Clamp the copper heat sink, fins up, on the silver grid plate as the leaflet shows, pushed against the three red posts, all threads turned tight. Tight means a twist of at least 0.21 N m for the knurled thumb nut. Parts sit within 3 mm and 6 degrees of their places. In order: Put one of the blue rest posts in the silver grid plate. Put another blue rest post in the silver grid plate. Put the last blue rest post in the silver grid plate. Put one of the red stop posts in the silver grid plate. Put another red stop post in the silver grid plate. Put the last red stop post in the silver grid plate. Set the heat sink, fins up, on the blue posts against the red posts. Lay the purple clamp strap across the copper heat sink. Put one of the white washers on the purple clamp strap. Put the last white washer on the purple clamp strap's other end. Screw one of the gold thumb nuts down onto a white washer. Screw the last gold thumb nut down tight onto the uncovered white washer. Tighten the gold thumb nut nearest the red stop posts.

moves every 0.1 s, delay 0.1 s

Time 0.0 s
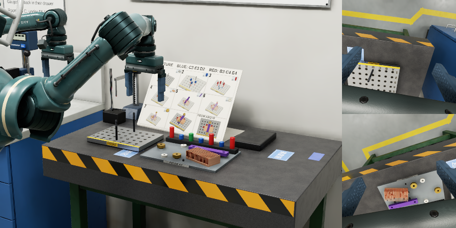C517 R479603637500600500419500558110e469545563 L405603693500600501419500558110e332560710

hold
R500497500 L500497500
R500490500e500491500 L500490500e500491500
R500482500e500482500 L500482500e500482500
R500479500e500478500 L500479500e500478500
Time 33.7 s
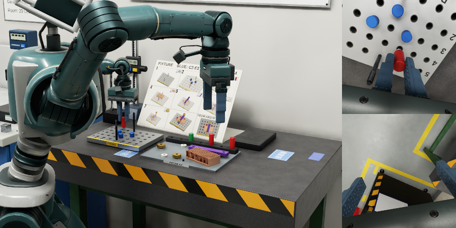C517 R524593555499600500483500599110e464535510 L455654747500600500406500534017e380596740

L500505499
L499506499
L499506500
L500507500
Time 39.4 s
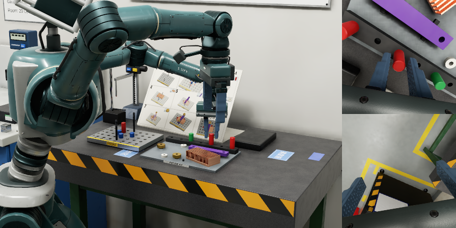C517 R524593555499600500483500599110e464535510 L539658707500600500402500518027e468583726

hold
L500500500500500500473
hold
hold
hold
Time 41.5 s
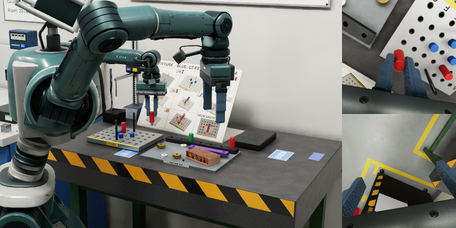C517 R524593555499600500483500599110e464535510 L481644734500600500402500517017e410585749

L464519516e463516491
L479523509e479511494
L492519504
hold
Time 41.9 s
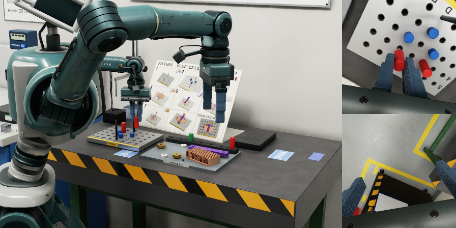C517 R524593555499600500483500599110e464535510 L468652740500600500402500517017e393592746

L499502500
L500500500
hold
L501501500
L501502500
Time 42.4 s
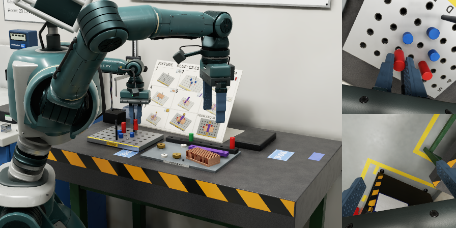C517 R524593555499600500483500599110e464535510 L467654740499600500402499517017e393592746

L500504500
L500505500
L500506500
L500507500
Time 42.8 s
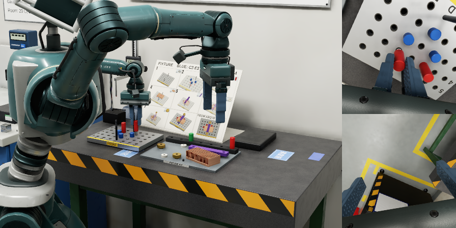C517 R524593555499600500483500599110e464535510 L468655740500600500402500517017e393592746

L500508500
L500508500
L500506500
L500503500
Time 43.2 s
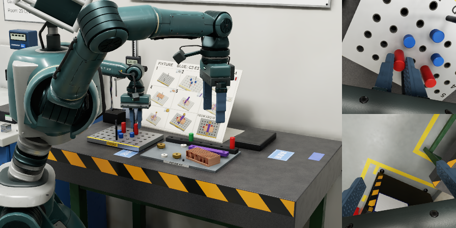C517 R524593555499600500483500599110e464535510 L468659740499600500402499517017e394592746

hold
hold
L500502500500500500510
hold
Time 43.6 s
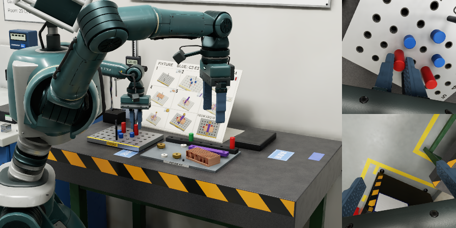C517 R524593555499600500483500599110e464535510 L468659740499600500402500517017e394591746

hold
hold
L500492499
L502479499
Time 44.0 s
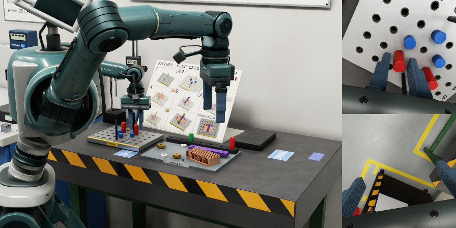C517 R524593555499600500483500599110e464535510 L468659740499600500402499517027e394591746

L513473494500499500500
L530477486500498500500
L544486480500498500500
L550493477500498500500
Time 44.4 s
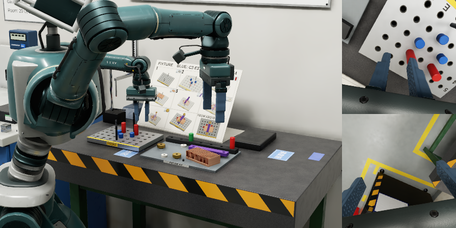C517 R524593555499600500483500599110e464535510 L476650736500600500401500516027e400589747

L550496476500497500500
L550497477500497500500e557481496
L550498477500497500500e557482491
L551497477500497499500e554485487
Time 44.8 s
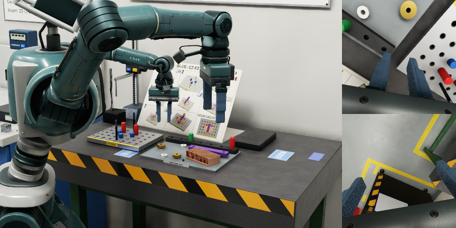C517 R524593555500600500483500599110e464535510 L498648725499600500401499512027e424581748

L550498476500497499500
L551497476500498500500
L551497477500498500500
L551497477500497499500
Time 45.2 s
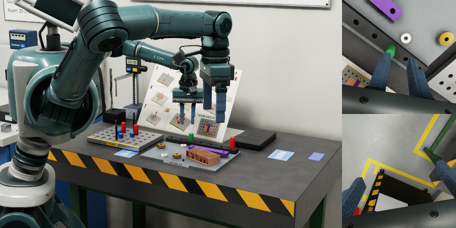C517 R524593555499600500483500599110e464535510 L520647715499600500400499508027e448576740

L551497477500497499500
L550497477500498499500
L550498477501498499500
L550501478501497499500
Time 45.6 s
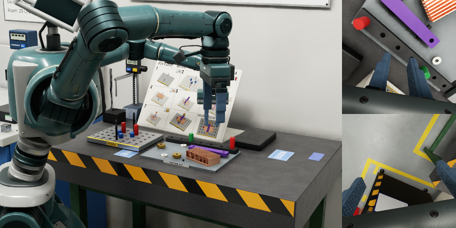C517 R524593555499600500483500599110e464535510 L541645704500600500400500504027e468577726

L541507482
L527515488500499500500
L514515495
L505508500
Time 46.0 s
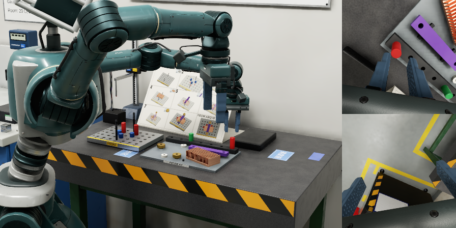C517 R524593555499600500483500599110e464535510 L556649696499600500400499501027e482583707

hold
hold
hold
L500506501500500499500
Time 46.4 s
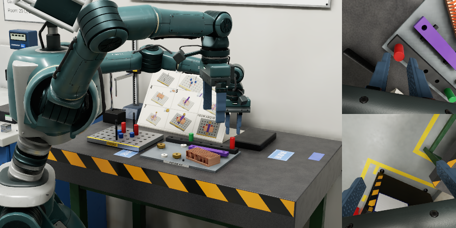C517 R524593555499600500483500599110e464535510 L557650697500600501400500501027e483584706

L500512501
L499514501
L500513500
L500511500
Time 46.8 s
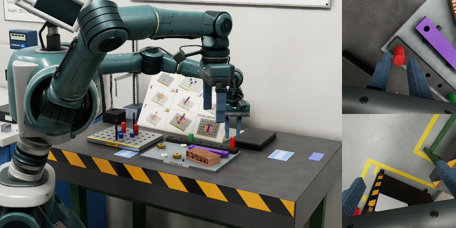C517 R524593555499600500483500599110e464535510 L556655697500600501400500501027e483586706

L500508500
L500505500
hold
hold
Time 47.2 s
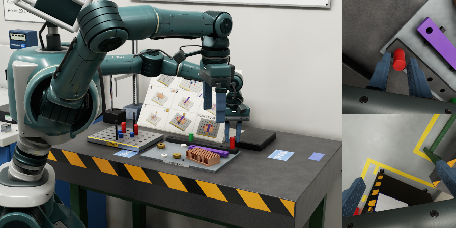C517 R524593555499600500483500599110e464535510 L557658697500600501400500501027e483588705

hold
L500500500500500500473
hold
hold
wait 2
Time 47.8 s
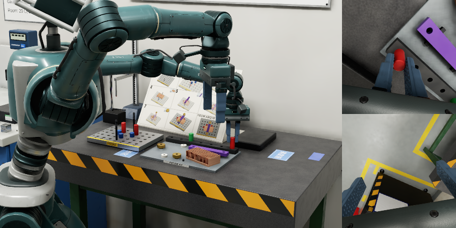C517 R524593555499600500483500599110e464535510 L557658697500600501400500501017e483588705

hold
L500492500
L500479500
L490470504500499500500
L472469512500497500500e475472537
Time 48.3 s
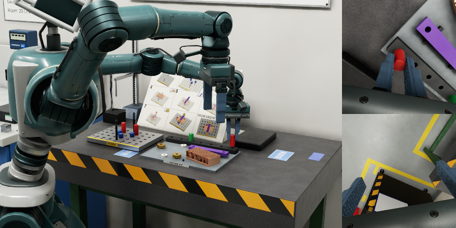C517 R524593555499600500483500599110e464535510 L557654697500600501400500501017e483586706

L455475519499496500500e462471549
L444483523499495501500
L438489525500495501500
L436491526500495501500
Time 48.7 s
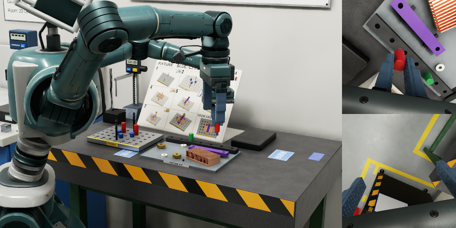C517 R524593555499600500483500599110e464535510 L540644704501600500400501496017e468575725

L436492526500494501500
L436492526500494501500
L437492526500495501500
L437491526500495501500
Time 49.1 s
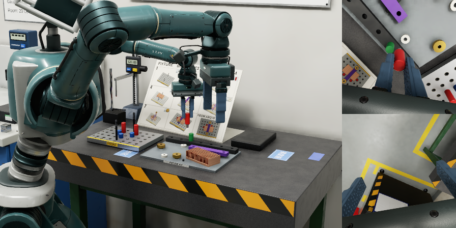C517 R524593555499600500483500599110e464535510 L513640716501600501401501488017e443574742

L436492527500494501500
L436493527500494500500
L437495527500495500500
L437498527500495501500
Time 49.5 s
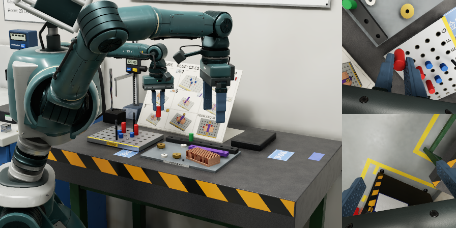C517 R524593555499600500483500599110e464535510 L486636727501600500402502479017e414583749

L437502527500494501500e437537484
L437509526500494501500
L443518524500495501500
L451530521501495502500
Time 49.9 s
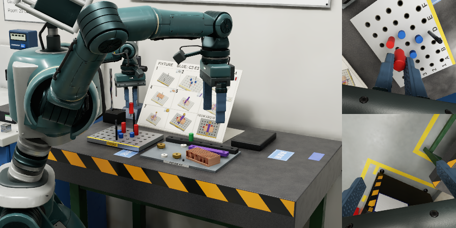C517 R524593555499600500483500599110e464535510 L460637738502600500404502471017e386598743

L464536515501496501500
L480534508
L493524504500499500500
L499512501
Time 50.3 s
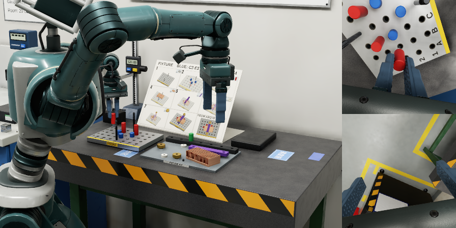C517 R524593555499600500483500599110e464535510 L444652745501600501406501466017e370603733

L500503500
hold
hold
L500502500
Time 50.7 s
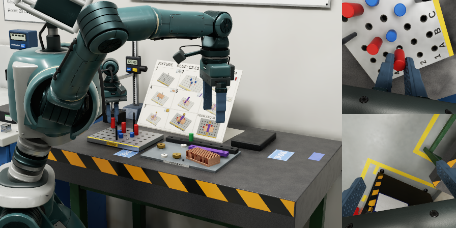C517 R524593555499600500483500599110e464535510 L444654745501600500406501466017e370603733

L500505500
L500506500
L500506500
L500507500
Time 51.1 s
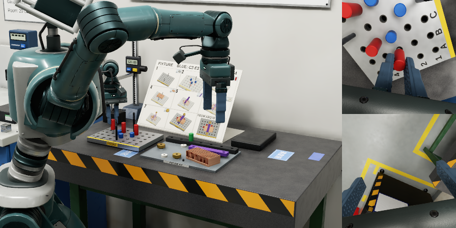C517 R524593555499600500483500599110e464535510 L444656745501600501406501466017e369603733

L500507500
L500508500e501503499
L500507500
L500504500
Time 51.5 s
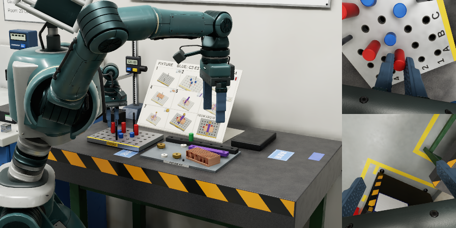C517 R524593555499600500483500599110e464535510 L444659745500600500406501466017e370603733

hold
L500501500
hold
L500501500500500500510
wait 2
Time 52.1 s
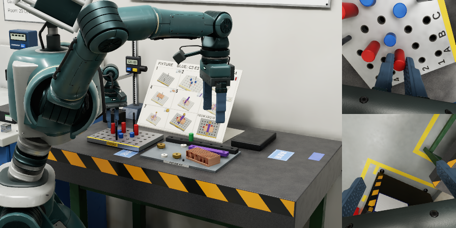C517 R524593555499600500483500599110e464535510 L444659745500600501406501466019e369603733

hold
L500498500
L501486499
L504474497
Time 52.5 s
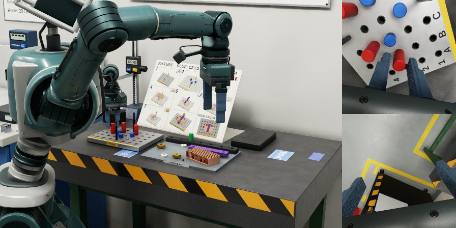C517 R524593555499600500483500599110e464535510 L444659745500600501406501466027e369603733

L517469486500498500500e516498511
L533472473500495501500
L545481464500494501500
L550491459500494500500
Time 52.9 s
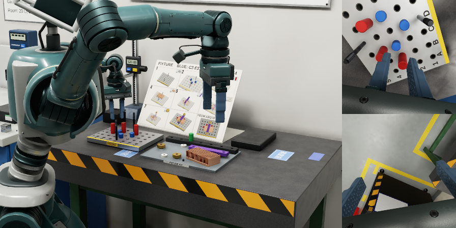C517 R524593555500600500483500599110e464535510 L451648739500600501407501463027e376601738

L552497457499494500500
L552499457499494500500
L553499457499493500500
L553499457499493500500
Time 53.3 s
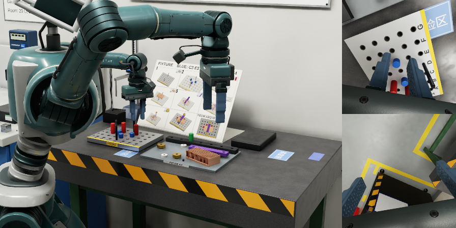C517 R524593555499600500483500599110e464535510 L473645721500600501411500455027e403588748

L553499458500493500500e575470492
L553499458500494499500e571473484
L554499458499494499500
L554499457499493499500
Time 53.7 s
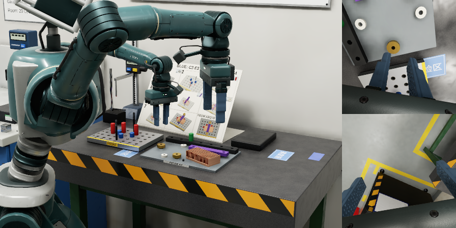C517 R524593555499600500483500599110e464535510 L495644703499600501416500446027e435575745

L554499457499493499500
L554499458500494499500
L552501460500494499500
L546505464499495499500
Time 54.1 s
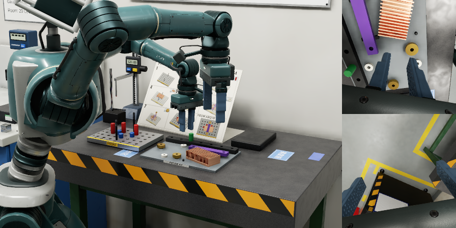C517 R524593555500600500483500599110e464535510 L518644684499600501421500438027e462571730

L533512475499497499500e529505470
L520517486
L509513495500499499500
hold
